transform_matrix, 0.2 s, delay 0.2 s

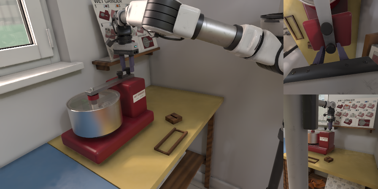R 793 -172 271, 1 0 -100, 96 -29 1, 39. Base. Camera 447 638 498, 31 -87 -38, -95 -30 -8
matrix: 0.287 0.958 0.007 0.793 0.958 -0.287 -0.004 -0.172 -0.002 0.008 -1.000 0.271; gripper: 0.039
base: 0.000 0.000 0.000

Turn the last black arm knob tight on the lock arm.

matrix: 0.289 0.957 0.007 0.793 0.957 -0.289 -0.004 -0.172 -0.002 0.008 -1.000 0.271; gripper: 0.018
